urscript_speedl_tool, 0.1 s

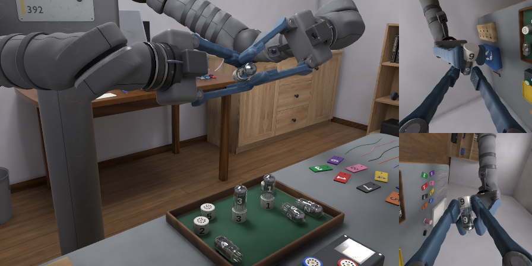R 71 99 577, 76 15 63, -10 -93 35, 24. L 90 81 549, -74 24 -63, 48 85 -24, 22. Camera 346, 0 34 94, 100 -1 0

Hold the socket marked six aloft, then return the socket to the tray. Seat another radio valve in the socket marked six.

speedl(in_tool([0.000, 0.000, 0.000, 0.00, 0.00, 0.00]), a=5) # right
rq_move(255) # right
speedl(in_tool([0.000, 0.000, 0.000, 0.00, 0.00, 0.00]), a=5) # left
rq_move(183) # left
